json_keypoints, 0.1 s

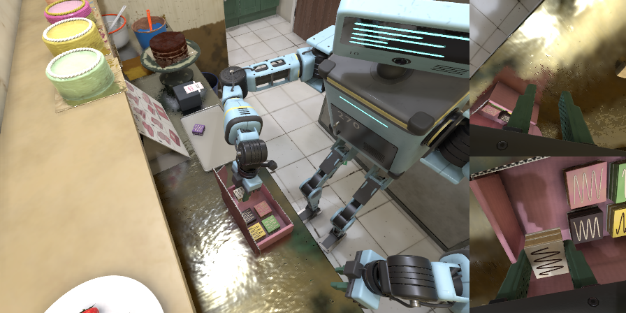R 541 -104 908, 20 -3 -98, 11 99 -1, 40. L 508 274 970, 16 -34 -93, 90 43 0, 30. Base. Camera 773 259 1682, -31 -52 -79, -82 57 -6
{"right": {"points": [517.3, -100.9, 1025.3, 537.7, -134.0, 907.9, 544.2, -74.8, 907.4]}, "left": {"points": [488.1, 315.2, 1080.7, 530.3, 285.0, 969.7, 485.6, 263.7, 969.6]}, "base": [0.0, 0.0, 0.000]}

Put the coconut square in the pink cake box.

{"right": {"points": [522.9, -100.2, 995.2, 543.9, -131.9, 877.8, 550.2, -74.3, 877.7]}, "left": {"points": [488.1, 314.7, 1080.9, 530.1, 284.4, 969.9, 485.4, 263.0, 969.9]}, "base": [-0.1, 0.0, 0.000]}
